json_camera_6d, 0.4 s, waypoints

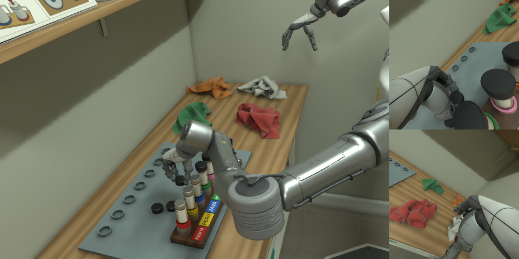R 435 -340 1521, 12 87 49, -86 -15 48, 104, tips 9 -10 133, 25 112 135, 7 113 135, -11 113 131. L -45 160 1195, 12 86 49, 76 24 -60, 30, tips 15 -28 134, 26 -75 135, 6 -74 135, -11 -45 62. Base. Camera 1602, -12 -86 -49
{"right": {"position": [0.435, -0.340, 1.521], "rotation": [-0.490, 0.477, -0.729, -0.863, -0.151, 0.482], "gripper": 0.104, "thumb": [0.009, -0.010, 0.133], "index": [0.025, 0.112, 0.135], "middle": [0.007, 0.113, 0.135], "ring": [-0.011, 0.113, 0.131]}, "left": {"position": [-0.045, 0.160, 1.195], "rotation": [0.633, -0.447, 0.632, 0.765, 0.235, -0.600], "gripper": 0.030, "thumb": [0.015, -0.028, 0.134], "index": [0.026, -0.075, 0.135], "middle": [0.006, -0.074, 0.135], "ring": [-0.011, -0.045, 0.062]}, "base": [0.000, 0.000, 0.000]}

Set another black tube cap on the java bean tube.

{"right": {"position": [0.436, -0.340, 1.522], "rotation": [-0.490, 0.477, -0.729, -0.864, -0.152, 0.481], "gripper": 0.104, "thumb": [0.009, -0.010, 0.133], "index": [0.025, 0.112, 0.135], "middle": [0.007, 0.113, 0.135], "ring": [-0.011, 0.113, 0.131]}, "left": {"position": [-0.025, 0.108, 1.120], "rotation": [0.476, -0.484, 0.735, 0.872, 0.148, -0.467], "gripper": 0.015, "thumb": [0.015, -0.046, 0.129], "index": [0.024, -0.064, 0.133], "middle": [0.006, -0.066, 0.132], "ring": [-0.011, -0.046, 0.061]}, "base": [0.000, 0.000, 0.000]}
